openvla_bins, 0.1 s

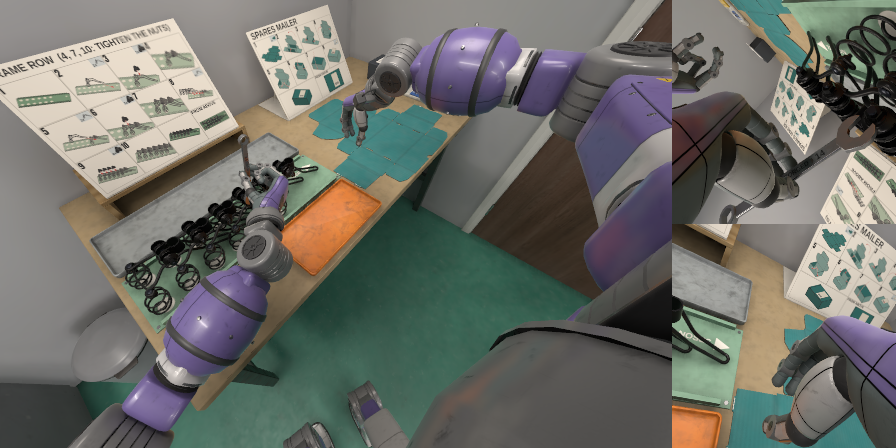R 48 -231 637, 0 58 81, -50 -70 50, 28, tips 15 25 125, 24 68 126, 6 68 125, -10 40 66. L -190 -107 526, -72 -62 31, -65 48 -59, 7, tips 14 -37 125, 22 -59 126, 4 -60 126, -10 -41 66. Base. Head -30 55. Camera 560, 0 -58 -82

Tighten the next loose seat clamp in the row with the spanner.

128 128 128 128 128 128 75 128 128 128 128 128 128 128 128 128 128 128 128 127 127 124 129 129 127 0 128 128 128 128 128 128 128 128 128 128 128 128 128 128 128 128 128
